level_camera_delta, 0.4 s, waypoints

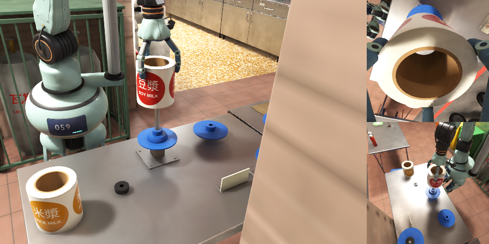R -70 321 869, 5 100 -3, 47 -5 -88, 111, tips 0 -65 147, 54 31 147, -56 32 147. Camera 659, 2 51 86, 100 -4 0

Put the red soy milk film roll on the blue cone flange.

R500584500500500500485t500529498i464478494m537477495
